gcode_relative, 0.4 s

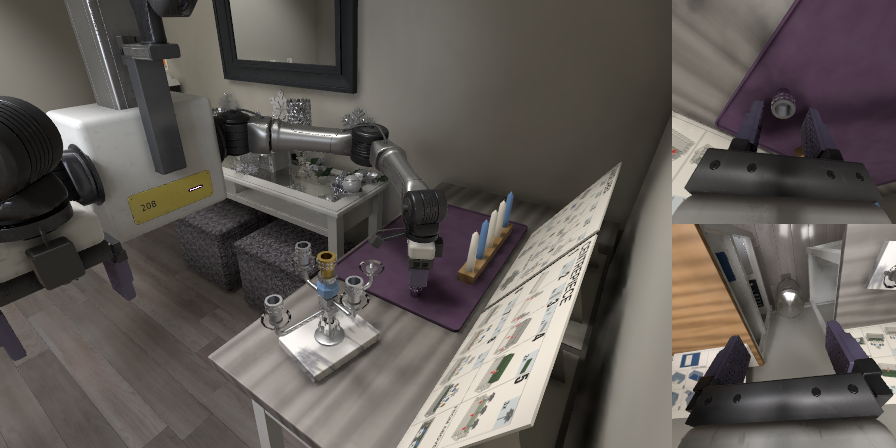R 500 -340 332, 0 0 -100, 0 100 0, 94. L 610 264 68, 0 0 -100, -50 86 0, 48. Base. Camera 905 -400 593, -55 68 -48, 79 62 -2

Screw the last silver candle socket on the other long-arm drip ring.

T2 G91 G1 X-0.4 Y0.2 Z-28.1
